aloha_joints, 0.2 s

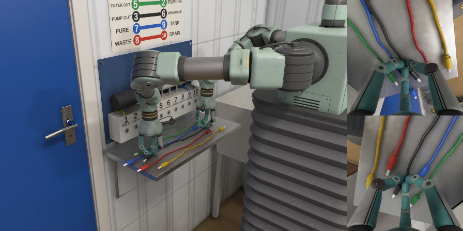R joints 89 21 -124 84 111 -63 84, 527 -122 14, 0 4 -100, 100 -9 0, 4, tips 0 -12 146, 8 5 146, -7 6 145. L joints 89 30 -125 82 113 -63 71, 540 215 15, -1 -4 -100, -100 -9 1, 5, tips 0 12 147, 8 -6 146, -8 -6 145. Torso joints 456. Base. Camera -231 987 628, 60 -70 -39, -76 -65 -1
[1.555, 0.531, -2.174, 1.429, 1.980, -1.099, 1.244, 0.04, 0.000, 0.012, 0.147, 0.008, -0.006, 0.146, -0.008, -0.006, 0.145, 1.551, 0.360, -2.164, 1.462, 1.936, -1.095, 1.466, 0.03, 0.000, -0.012, 0.146, 0.008, 0.005, 0.146, -0.007, 0.006, 0.145, 0.456, 0.000, 0.000, 0.000]

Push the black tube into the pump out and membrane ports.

[1.553, 0.532, -2.173, 1.427, 1.978, -1.097, 1.241, 0.06, 0.000, -0.008, 0.135, -0.014, 0.008, 0.129, 0.012, 0.007, 0.129, 1.549, 0.360, -2.164, 1.460, 1.935, -1.095, 1.464, 0.07, 0.000, 0.008, 0.135, -0.015, -0.009, 0.128, 0.013, -0.007, 0.130, 0.456, 0.000, 0.000, 0.000]
